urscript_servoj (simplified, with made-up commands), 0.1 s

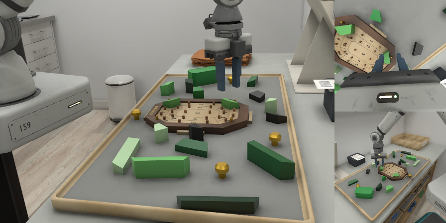R joints -34 38 100 0 42 -116, 517 310 80, 0 0 -100, 49 87 0, 36. Torso joints 506. Camera 832 -497 340, -50 79 -35, 86 51 -7
servoj([-0.5983, 0.6546, 1.7443, -0.0065, 0.7415, -2.0231])
rq_move(171)
set_torso([0.506])

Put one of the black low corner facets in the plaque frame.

servoj([-0.6486, 0.7351, 1.5625, -0.0057, 0.8421, -1.9019])
